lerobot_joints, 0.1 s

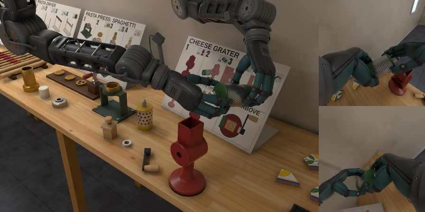R joints -9 0 -20 99 17 -22 71, 518 10 288, 39 88 -25, 86 -45 -25, 55, tips 15 13 125, 21 83 126, 3 84 125, -12 77 122. L joints 16 13 -21 91 40 -65 3, 543 68 270, -17 -37 -92, -92 40 1, 52, tips 15 -14 124, 21 -81 125, 4 -82 125, -12 -75 122. Torso joints 690. Camera 865 -547 637, -61 60 -52, 71 71 0
{"right_j1.pos": -9.4, "right_j2.pos": -0.3, "right_j3.pos": -19.8, "right_j4.pos": 99.1, "right_j5.pos": 17.2, "right_j6.pos": -22.5, "right_j7.pos": 70.8, "right_grip.pos": 58, "right_thumb_x.pos": 15.5, "right_thumb_y.pos": 13.4, "right_thumb_z.pos": 124.7, "right_index_x.pos": 21.0, "right_index_y.pos": 83.4, "right_index_z.pos": 125.7, "right_middle_x.pos": 3.5, "right_middle_y.pos": 84.2, "right_middle_z.pos": 125.2, "right_ring_x.pos": -12.5, "right_ring_y.pos": 76.9, "right_ring_z.pos": 121.9, "left_j1.pos": 15.5, "left_j2.pos": 12.7, "left_j3.pos": -20.6, "left_j4.pos": 91.1, "left_j5.pos": 40.1, "left_j6.pos": -64.7, "left_j7.pos": 2.5, "left_grip.pos": 54, "left_thumb_x.pos": 15.4, "left_thumb_y.pos": -14.2, "left_thumb_z.pos": 124.2, "left_index_x.pos": 20.9, "left_index_y.pos": -81.4, "left_index_z.pos": 125.4, "left_middle_x.pos": 3.9, "left_middle_y.pos": -81.6, "left_middle_z.pos": 125.3, "left_ring_x.pos": -12.4, "left_ring_y.pos": -74.7, "left_ring_z.pos": 121.6, "t1.pos": 689.5}

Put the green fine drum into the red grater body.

{"right_j1.pos": -11.5, "right_j2.pos": 3.5, "right_j3.pos": -19.0, "right_j4.pos": 103.3, "right_j5.pos": 19.8, "right_j6.pos": -23.5, "right_j7.pos": 71.1, "right_grip.pos": 84, "right_thumb_x.pos": 15.5, "right_thumb_y.pos": -5.6, "right_thumb_z.pos": 123.7, "right_index_x.pos": 21.1, "right_index_y.pos": 99.4, "right_index_z.pos": 124.7, "right_middle_x.pos": 4.5, "right_middle_y.pos": 100.2, "right_middle_z.pos": 124.3, "right_ring_x.pos": -12.5, "right_ring_y.pos": 96.9, "right_ring_z.pos": 121.9, "left_j1.pos": 15.5, "left_j2.pos": 13.0, "left_j3.pos": -20.2, "left_j4.pos": 90.8, "left_j5.pos": 40.3, "left_j6.pos": -64.4, "left_j7.pos": 2.3, "left_grip.pos": 39, "left_thumb_x.pos": 17.4, "left_thumb_y.pos": -41.2, "left_thumb_z.pos": 118.2, "left_index_x.pos": 20.9, "left_index_y.pos": -63.4, "left_index_z.pos": 122.4, "left_middle_x.pos": 3.9, "left_middle_y.pos": -70.6, "left_middle_z.pos": 123.3, "left_ring_x.pos": -12.4, "left_ring_y.pos": -74.5, "left_ring_z.pos": 121.6, "t1.pos": 689.5}
